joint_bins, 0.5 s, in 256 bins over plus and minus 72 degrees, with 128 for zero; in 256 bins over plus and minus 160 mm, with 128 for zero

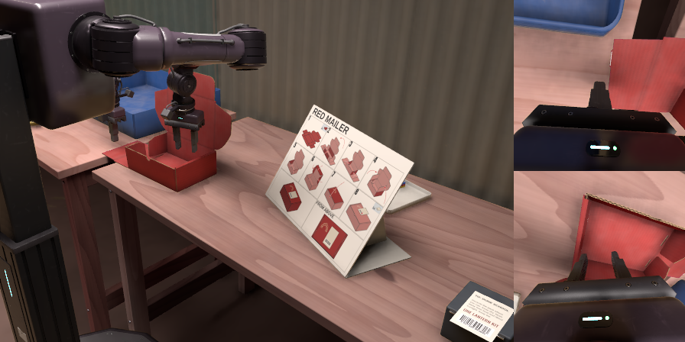R joints 84 24 -103 105 -72 -12 150, 409 -35 110, 6 6 -100, -35 94 3, 44. L joints 81 66 -113 101 -59 -10 120, 408 346 33, 0 0 -100, -6 -100 0, 0. Torso joints 854. Base. Camera -518 -1087 724, 69 57 -45, 64 -77 1

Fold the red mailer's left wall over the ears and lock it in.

127 123 125 122 135 133 90 103 125 126 128 125 131 127 130 1 128 128 128 128
